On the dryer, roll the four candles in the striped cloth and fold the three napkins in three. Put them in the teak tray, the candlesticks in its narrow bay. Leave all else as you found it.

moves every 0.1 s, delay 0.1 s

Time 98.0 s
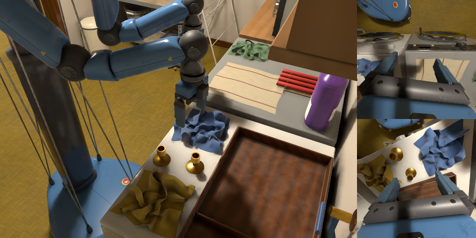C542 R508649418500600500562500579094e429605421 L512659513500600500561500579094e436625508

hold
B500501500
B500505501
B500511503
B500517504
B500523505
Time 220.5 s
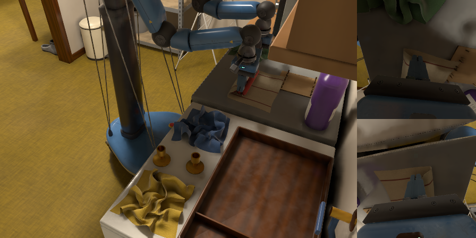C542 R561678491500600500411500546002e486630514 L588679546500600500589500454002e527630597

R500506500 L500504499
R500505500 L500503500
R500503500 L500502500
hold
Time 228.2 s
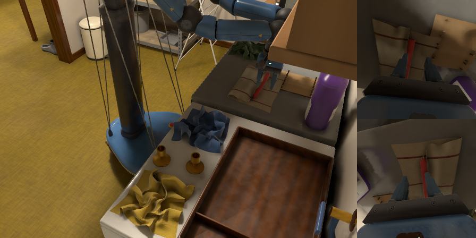C542 R586676495500600500411500546044e508615512 L600676523500600500589500454044e542613578

R484500493 L498501517
R483501492 L498501519
R483502491 L499502519
R484502490 L499502518
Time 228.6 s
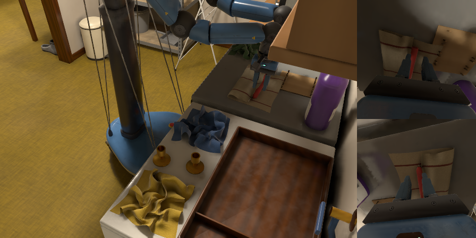C542 R579677492500600500411500546030e502619511 L600676530500600500589500454030e540618583

R484503491 L499503517
R486506492 L499506515
R489507493 L500507512
R493506495 L500506509
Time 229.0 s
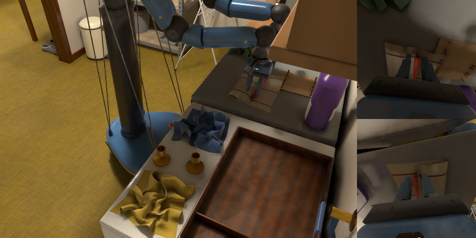C542 R573678488500600500411500546030e496623511 L600678537500600500589500454030e538622588

R496505497 L500505506
hold
hold
R499499500
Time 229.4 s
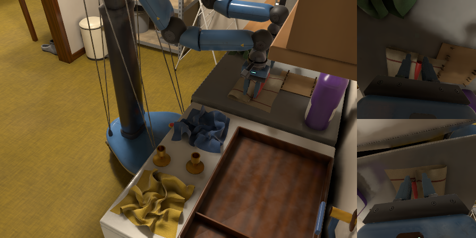C542 R571681486500600500411500546030e495624510 L600681540500600500589500454030e537623589

hold
R500500500500500500496 L500500500500500500496
R500501500 L500501500
R500503499 L500503499
R500505499 L499505499
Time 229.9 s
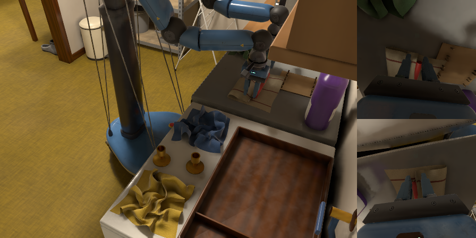C542 R571681486500600500411500546026e495624510 L600681540500600500589500454028e537623589

R501506499 L499507499
R501506499 L499508499
R500507500 L499508499
R499508500 L499508500
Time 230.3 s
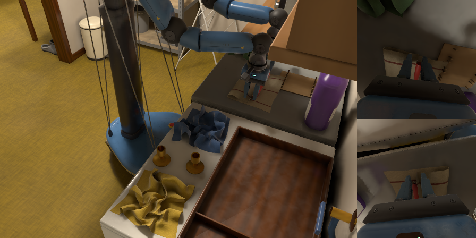C542 R571684485500600500411500546026e495624510 L600684539500600500589500454026e537622589

R500508500 L499508500
R500507500 L500508500
R500506500 L500507500
R500504500 L500504500
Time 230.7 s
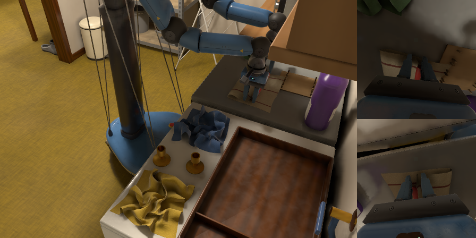C542 R571687485500600500411500546026e495624510 L599688539500600500589500454026e537622589

R500502500 L500502500
L500501500
hold
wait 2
R500500500500500500497 L500500500500500500497
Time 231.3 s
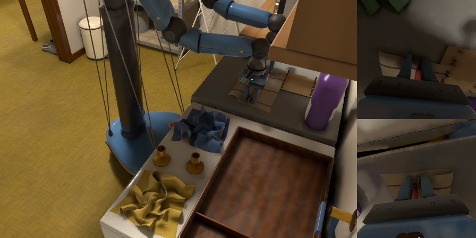C542 R571688485500600500411500546026e495624510 L599689539500600500589500454026e537622589

hold
hold
L499499500500500500497
R499500501500500500497
